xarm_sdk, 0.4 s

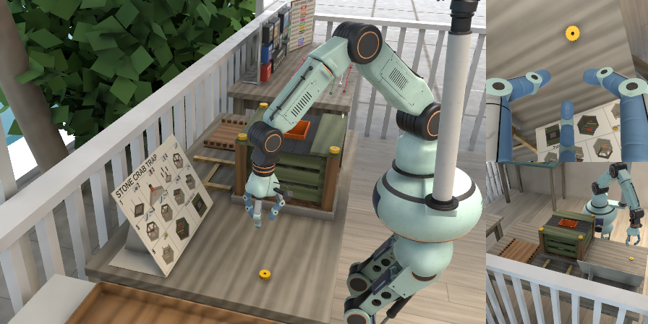R 393 358 191, 0 -1 -100, 85 52 0, 46, tips 0 -31 146, 27 15 146, -27 16 146. Base. Camera 164 1430 951, 23 -85 -47, -96 -27 3
arm.set_servo_cartesian([393.3, 358.1, 191.2, -179.9, 0.3, 121.3])
arm.set_gripper_position(275)
arm.move_thumb(0.0, -31.1, 146.3)
arm.move_index(27.1, 15.1, 146.4)
arm.move_middle(-26.6, 15.8, 146.4)
base.move(0.0, 0.0, 0.0)

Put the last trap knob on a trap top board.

arm.set_servo_cartesian([366.6, 385.9, 100.9, -180.1, 0.4, 157.6])
arm.set_gripper_position(277)
arm.move_thumb(0.0, -30.7, 146.2)
arm.move_index(27.3, 14.9, 146.4)
arm.move_middle(-26.7, 15.8, 146.3)
base.move(-0.1, -0.1, 0.0)
